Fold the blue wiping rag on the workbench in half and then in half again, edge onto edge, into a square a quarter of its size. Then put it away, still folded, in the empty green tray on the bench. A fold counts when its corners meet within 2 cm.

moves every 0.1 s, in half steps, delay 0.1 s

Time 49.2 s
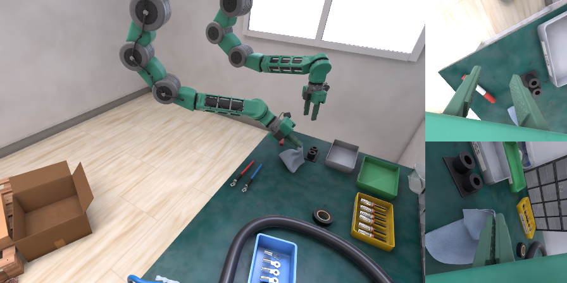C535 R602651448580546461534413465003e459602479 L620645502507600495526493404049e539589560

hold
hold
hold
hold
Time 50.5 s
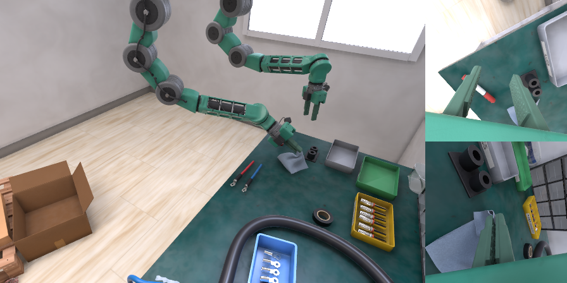C535 R598660452575555464542418461003e458602480 L620645501507600495526493404049e539589560

R460530535508496517500
R465532530508496515500
R472532523505498511500
R481524514505500510500
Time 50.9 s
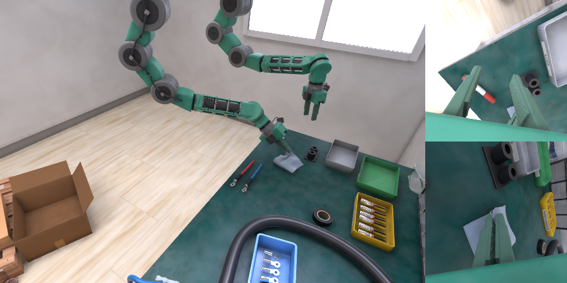C535 R590666458569565469551425458003e455601480 L620645501507600495526493404049e539589560

R489518509
R494508503
R496504502500500502500
hold
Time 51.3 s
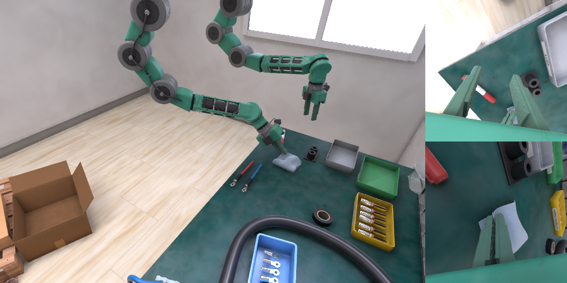C535 R588670460567568470554428456003e454601480 L620645501507600495526493404049e539589560

hold
hold
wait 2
R504500502500502500500
R508498503500504500519
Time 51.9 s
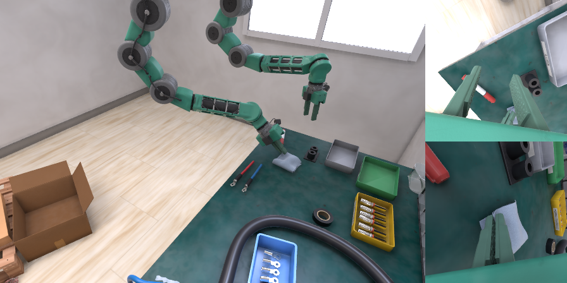C535 R588669460566568470554428456003e455601480 L620645501507600495526493404049e539589560

R510488503
R508480501
R506482501
R505492508
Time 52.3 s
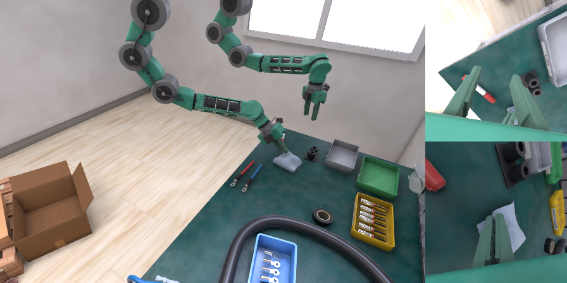C535 R590667461566568468553428455007e456601480 L620645501507600495526493404049e539589560

R508496521
R516494532
R521490542
R523482546502502500500
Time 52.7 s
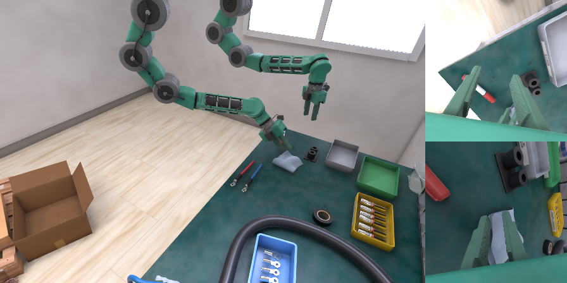C535 R592666465566568468553428455022e459600481 L620645502507600495526493404049e539589560

R514466537508508503500
R506450519519516508500
R494442501523520510500
R485444490525522509500
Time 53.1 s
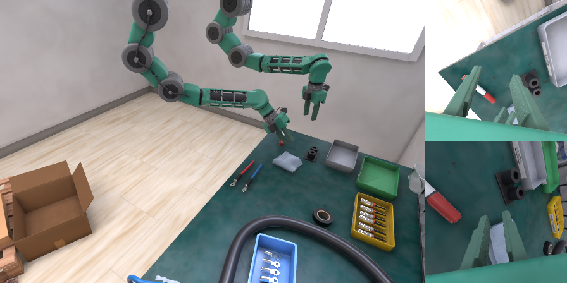C535 R594658471562573470552434446022e462598481 L620645502507600495526493404049e539589560

R473452477523522510500
R468458467523522510500
R465468460523522512500
R463474458523522510500
